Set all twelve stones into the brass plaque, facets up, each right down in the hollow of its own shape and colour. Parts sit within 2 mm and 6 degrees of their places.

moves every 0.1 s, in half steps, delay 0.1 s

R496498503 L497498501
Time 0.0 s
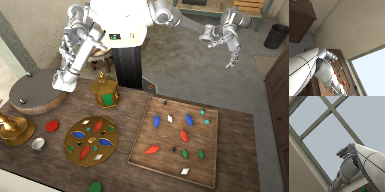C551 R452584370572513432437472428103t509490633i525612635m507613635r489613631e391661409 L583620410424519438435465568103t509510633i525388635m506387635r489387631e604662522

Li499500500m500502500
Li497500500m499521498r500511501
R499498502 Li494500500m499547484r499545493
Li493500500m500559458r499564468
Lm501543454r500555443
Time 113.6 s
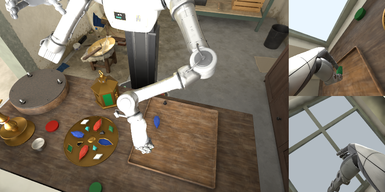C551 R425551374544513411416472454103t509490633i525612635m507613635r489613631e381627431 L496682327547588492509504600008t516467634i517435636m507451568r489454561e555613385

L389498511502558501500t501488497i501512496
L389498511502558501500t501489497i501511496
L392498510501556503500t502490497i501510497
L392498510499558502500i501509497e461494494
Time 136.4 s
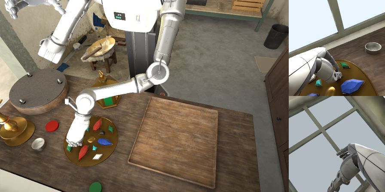C551 R424551374544513411416472454103t509490633i525612635m507613635r489613631e381627431 L416688336476597503518501598001t517461634i517436635m507452568r489453560e513640400

Lt500485495
Lt500485495
L504498502t500485495
L504500502t500485495
Lt500485495
Lt500485495
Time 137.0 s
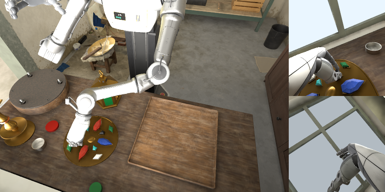C551 R424551374544513411416472454103t509490633i525612635m507613635r489613631e381628431 L416689336476597503518501598001t517461634i517436635m507452568r489453560e513640400

Lt500485495
Lt500485495
L503502504t500485495
L503508504498504499500t500485495
L502514505499504497500t500485495
L501514503t500485495
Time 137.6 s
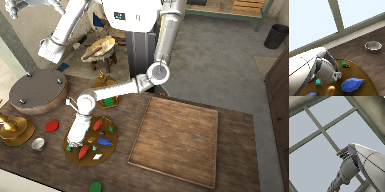C551 R424551374544513411416472454103t509490633i525612635m507613635r489613631e381628431 L416690336477597503520501598001t517461634i517436635m507452568r489453560e513640401

L501512503t500485495
L502510501t500486495
L502506501t500486495
Lt500485495
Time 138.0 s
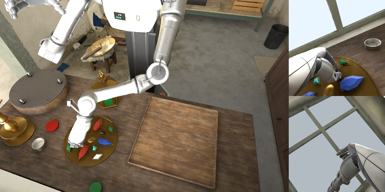C551 R424551374544513411416472454103t509490633i525612635m507613635r489613631e381628431 L416693337477597504520501598001t517461634i517436635m507452568r489453560e512641401

Lt500485495
Lt500485495
Lt500485495
Lt500485495
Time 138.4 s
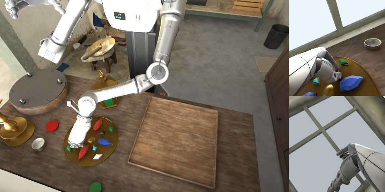C551 R424551374544513411416472454103t509490633i525612635m507613635r489613631e381628431 L416693337477597503520501598001t517461634i517436635m507452568r489453560e512641401

Lt500485495
Lt500486495
Lt500486495
Lt500485495
